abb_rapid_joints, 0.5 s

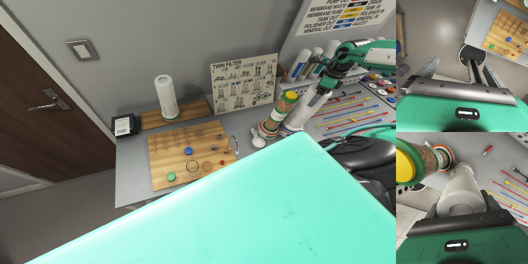R joints 35 106 -60 93 -77 68 -38, 344 -726 261, -3 0 -100, 44 -90 -1, 90. L joints -10 129 33 123 132 -84 46, 402 301 548, 0 0 -100, 0 -100 0, 110. Torso joints 831. Base. Head -25 57. Camera 115 -28 749, 50 -24 -84, -43 -90 0
T_ROB_R: MoveAbsJ [35.3,106.5,-60.5,93.4,-77.2,67.7,-38.1], vmax, fine, tool0;
T_ROB_R: g_MoveTo 89.8;
T_ROB_L: MoveAbsJ [-10.4,129.2,33.4,122.9,132.2,-83.6,45.9], vmax, fine, tool0;
T_ROB_L: g_MoveTo 110.0;
Set_torso [831.2];
Set_base [0.0,0.0,0.0];
Set_head [-25.5,56.7];

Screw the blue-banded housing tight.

T_ROB_R: MoveAbsJ [33.1,107.6,-61.0,93.6,-74.5,64.2,22.0], vmax, fine, tool0;
T_ROB_R: g_MoveTo 79.7;
T_ROB_L: MoveAbsJ [-10.3,129.3,33.5,123.0,132.3,-83.6,46.1], vmax, fine, tool0;
Set_base [0.1,-0.1,0.0];
Set_head [-25.4,56.6];
